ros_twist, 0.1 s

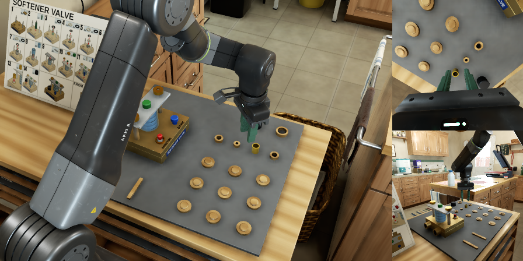R 615 -152 915, 0 0 -100, 69 73 0, 32. Base. Camera -120 -365 1677, 63 32 -71, 44 -90 -1

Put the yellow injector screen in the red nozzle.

twist: {linear: {x: 0.029, y: -0.071, z: -0.065}, angular: {x: 0.00, y: 0.00, z: 0.00}}
gripper: {position: 0.032}
cmd_vel: {linear: {x: 0.000, y: 0.000}, angular: {z: 0.00}}
